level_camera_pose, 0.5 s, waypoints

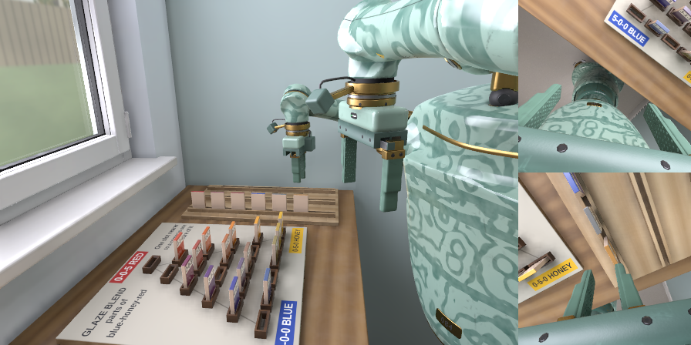R 99 330 976, 3 100 -1, 43 0 90, 28. L 150 191 503, 0 100 0, -20 0 98, 110. Base. Camera 466, -1 31 95, 100 4 0
R525582494503600499543500590028 L537548376500600500480500598110 B500500500

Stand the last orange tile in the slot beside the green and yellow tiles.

R526595497499600500519500598028
